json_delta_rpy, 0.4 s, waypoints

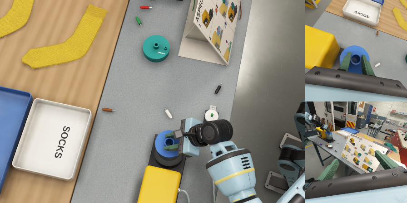R 308 -340 374, 72 63 -29, 69 -61 39, 110. L 534 415 156, 62 21 -76, 33 -94 0, 31. Base. Camera 381 831 1638, 16 -33 -93, -90 -43 -1

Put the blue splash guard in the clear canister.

{"right": {"position": {"x": 0.0, "y": 0.0, "z": -0.1}}, "left": {"position": {"x": -0.2, "y": -0.1, "z": 0.1}, "grip": 0.43}, "base": {"forward": -0.2, "left": -0.2, "turn_left": 0.0}}
